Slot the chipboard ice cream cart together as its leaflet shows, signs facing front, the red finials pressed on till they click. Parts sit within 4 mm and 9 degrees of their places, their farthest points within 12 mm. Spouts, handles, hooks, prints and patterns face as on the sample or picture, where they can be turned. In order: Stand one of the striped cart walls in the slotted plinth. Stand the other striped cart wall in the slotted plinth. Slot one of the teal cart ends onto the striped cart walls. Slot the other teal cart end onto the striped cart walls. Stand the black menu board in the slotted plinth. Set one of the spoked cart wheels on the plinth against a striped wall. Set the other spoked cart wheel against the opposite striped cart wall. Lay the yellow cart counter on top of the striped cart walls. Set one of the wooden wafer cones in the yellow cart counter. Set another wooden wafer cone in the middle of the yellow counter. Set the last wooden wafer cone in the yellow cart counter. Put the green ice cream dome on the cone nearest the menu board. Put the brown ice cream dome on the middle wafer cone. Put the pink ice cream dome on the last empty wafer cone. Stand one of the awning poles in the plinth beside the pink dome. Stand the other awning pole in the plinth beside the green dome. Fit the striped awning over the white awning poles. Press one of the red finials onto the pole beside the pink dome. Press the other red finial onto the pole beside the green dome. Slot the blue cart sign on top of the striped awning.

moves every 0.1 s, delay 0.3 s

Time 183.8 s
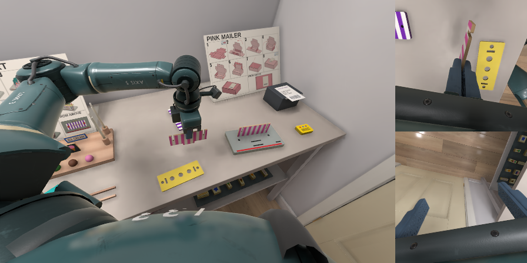C547 R606533261500600500426500567110e622507195 L492591338497600507525508404003e416541330 E526547

L555502510
L553502510501501499500
L553502510502502499500
L554502510
L555504510501502500500
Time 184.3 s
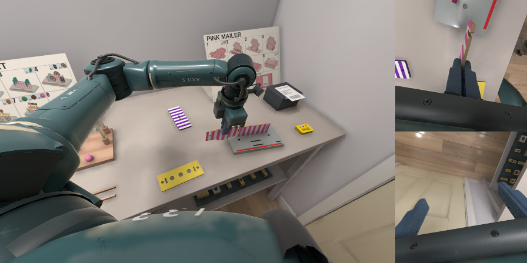C547 R606533261500600500426500567110e622507195 L522591342496600509524509403003e446542336 E526547

L551507510502502500500
L537515507
L520521505
L507517503
L502507502500500499500
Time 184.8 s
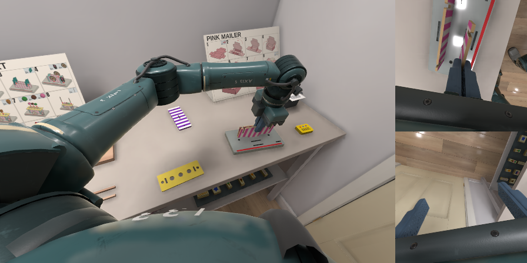C547 R606533261500600500426500567110e622507195 L550594347496599511521512403003e475541331 E526547

L500500500
hold
hold
L500503501
L499505502
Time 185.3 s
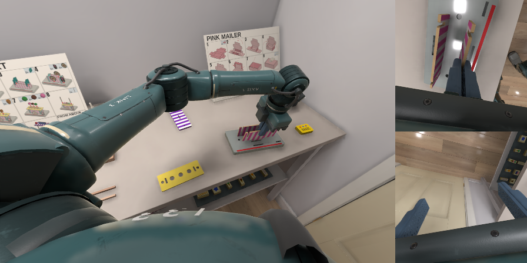C547 R606533261500600500426500567110e622507195 L553600348497599511521512403003e480544329 E526547

L499505501
L500504500
hold
L500501498
L500501498
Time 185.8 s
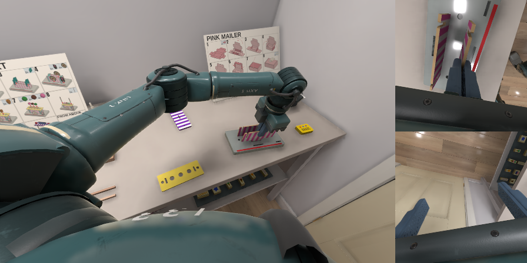C547 R606533261500600500426500567110e622507195 L553601348497599511521512403003e480545329 E526547

L500501499498500500500
L500502502493500499500
L500502504488500498500
L499504504
L499506502497500499500
